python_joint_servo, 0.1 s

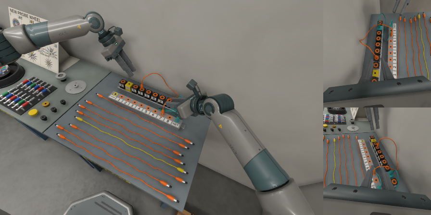R joints 68 51 -68 105 -93 51 -17, 680 -147 176, 35 64 -68, 90 -44 5, 25. L joints 82 32 -75 76 -83 72 -38, 760 113 188, 14 -50 -86, -98 -21 -4, 27. Torso joints 721. Base. Camera 263 -250 682, 58 20 -79, 42 -90 8
right.servo_j([1.179, 0.884, -1.182, 1.833, -1.619, 0.896, -0.304])
right.gripper.move(0.025)
left.servo_j([1.426, 0.561, -1.311, 1.320, -1.445, 1.251, -0.662])
left.gripper.move(0.027)
torso.move(0.721)
base.move(0.000, 0.000, 0.000)

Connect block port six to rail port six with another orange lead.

right.servo_j([1.291, 0.868, -1.217, 1.817, -1.598, 1.100, -0.309])
left.servo_j([1.510, 0.548, -1.388, 1.346, -1.499, 1.392, -0.624])
left.gripper.move(0.029)
